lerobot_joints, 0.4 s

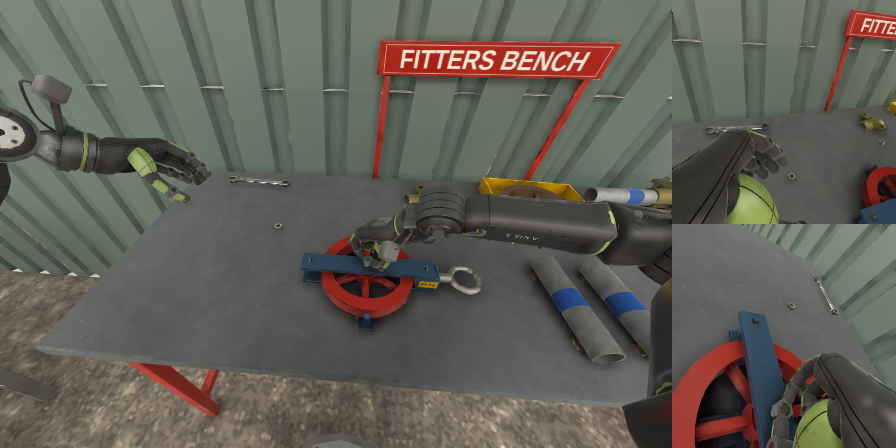R joints 91 54 -95 121 -112 54 -144, 450 -127 60, -1 1 -100, 79 62 0, 7, tips 18 32 106, 19 62 107, 6 45 62, -10 43 55, -22 42 50. L joints 66 52 -34 92 95 -75 34, 534 211 239, -13 -66 -74, -98 20 -1, 61, tips 15 -9 125, 21 -85 126, 4 -85 125, -12 -85 122, -27 -87 109. Torso joints 379. Base. Head -7 42. Camera 106 -9 495, 74 -9 -67, -12 -99 0
{"right_j1.pos": 90.6, "right_j2.pos": 54.2, "right_j3.pos": -95.1, "right_j4.pos": 120.7, "right_j5.pos": -112.3, "right_j6.pos": 53.8, "right_j7.pos": -144.2, "right_grip.pos": 7, "right_thumb_x.pos": 18.4, "right_thumb_y.pos": 31.7, "right_thumb_z.pos": 106.1, "right_index_x.pos": 18.7, "right_index_y.pos": 61.5, "right_index_z.pos": 107.4, "right_middle_x.pos": 6.2, "right_middle_y.pos": 45.5, "right_middle_z.pos": 62.4, "right_ring_x.pos": -10.4, "right_ring_y.pos": 43.3, "right_ring_z.pos": 55.4, "right_little_x.pos": -22.1, "right_little_y.pos": 42.2, "right_little_z.pos": 50.5, "left_j1.pos": 65.8, "left_j2.pos": 52.3, "left_j3.pos": -34.4, "left_j4.pos": 91.9, "left_j5.pos": 95.0, "left_j6.pos": -74.9, "left_j7.pos": 34.4, "left_grip.pos": 64, "left_thumb_x.pos": 14.8, "left_thumb_y.pos": -8.7, "left_thumb_z.pos": 124.6, "left_index_x.pos": 21.1, "left_index_y.pos": -84.6, "left_index_z.pos": 125.6, "left_middle_x.pos": 3.9, "left_middle_y.pos": -84.9, "left_middle_z.pos": 125.2, "left_ring_x.pos": -12.3, "left_ring_y.pos": -84.8, "left_ring_z.pos": 121.9, "left_little_x.pos": -27.3, "left_little_y.pos": -87.0, "left_little_z.pos": 109.1, "t1.pos": 379.4, "forward.pos": 0.0, "left.pos": 0.0, "turn_left.pos": 0.0, "pan.pos": -7.0, "tilt.pos": 41.8}

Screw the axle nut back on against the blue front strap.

{"right_j1.pos": 88.4, "right_j2.pos": 51.3, "right_j3.pos": -92.4, "right_j4.pos": 123.4, "right_j5.pos": -122.2, "right_j6.pos": 64.6, "right_j7.pos": -123.8, "right_grip.pos": 0, "right_thumb_x.pos": 18.4, "right_thumb_y.pos": 40.2, "right_thumb_z.pos": 101.5, "right_index_x.pos": 19.7, "right_index_y.pos": 52.2, "right_index_z.pos": 102.4, "right_middle_x.pos": 6.2, "right_middle_y.pos": 45.5, "right_middle_z.pos": 62.3, "right_ring_x.pos": -10.1, "right_ring_y.pos": 42.7, "right_ring_z.pos": 55.6, "right_little_x.pos": -21.7, "right_little_y.pos": 42.2, "right_little_z.pos": 50.4, "left_j1.pos": 65.8, "left_j2.pos": 52.4, "left_j3.pos": -34.5, "left_j4.pos": 92.0, "left_j5.pos": 95.1, "left_j6.pos": -74.8, "left_j7.pos": 34.4, "left_grip.pos": 64, "left_thumb_x.pos": 14.9, "left_thumb_y.pos": -8.7, "left_thumb_z.pos": 124.6, "left_index_x.pos": 21.1, "left_index_y.pos": -84.4, "left_index_z.pos": 125.6, "left_middle_x.pos": 3.9, "left_middle_y.pos": -85.2, "left_middle_z.pos": 125.4, "left_ring_x.pos": -12.3, "left_ring_y.pos": -85.4, "left_ring_z.pos": 122.1, "left_little_x.pos": -27.2, "left_little_y.pos": -86.4, "left_little_z.pos": 109.2, "t1.pos": 379.6, "forward.pos": 0.0, "left.pos": 0.0, "turn_left.pos": 0.0, "pan.pos": -7.0, "tilt.pos": 41.9}
